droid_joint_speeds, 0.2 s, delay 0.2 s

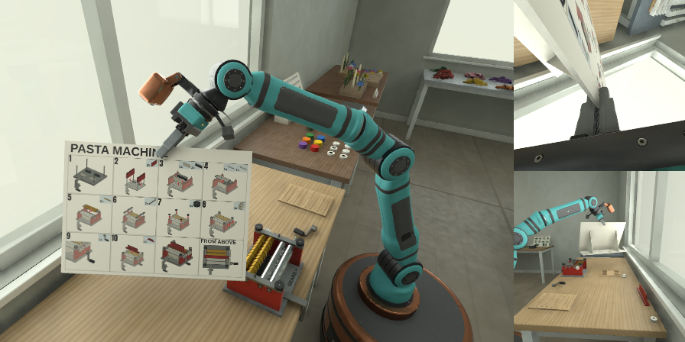R joints -39 19 50 13 65 25, 726 603 413, 42 61 -67, -36 79 49, 3. Base. Camera 302 1057 740, 33 -78 -53, -91 -42 6

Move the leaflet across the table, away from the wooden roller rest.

[-0.24, 0.35, -0.47, -0.26, 0.11, 0.37, 1.00, 0.000, 0.000, 0.00]
